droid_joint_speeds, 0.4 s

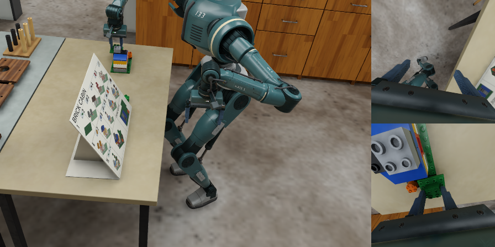R joints 100 69 -118 118 -99 85 -18, 359 -354 835, -10 -21 -97, 93 -38 -1, 38. L joints -47 68 60 134 86 -108 92, 249 419 924, -1 0 -100, 92 -40 -1, 110. Torso joints 344. Base. Camera 819 1332 1802, -37 -67 -64, -91 40 10

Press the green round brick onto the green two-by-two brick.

[0.32, 0.00, 0.13, 0.13, 0.30, 0.22, -0.05, 0.62, 0.00, 0.00, 0.00, 0.00, 0.00, 0.00, 0.00, 0.00, 0.000, 0.000, 0.000, 0.000]
